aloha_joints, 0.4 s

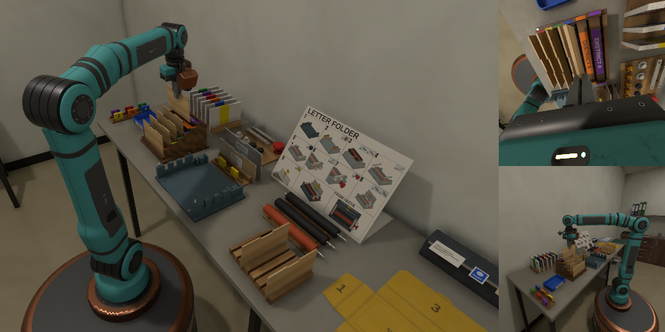R joints -29 -9 102 0 87 123, 501 247 226, 0 -1 -100, 100 -7 0, 3. Camera -162 -809 802, 58 56 -59, 72 -69 6
[-0.515, -0.155, 1.776, -0.006, 1.521, 2.155, 0.03]

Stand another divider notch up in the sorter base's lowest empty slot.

[-0.524, -0.144, 1.797, -0.001, 1.487, 2.179, 0.00]
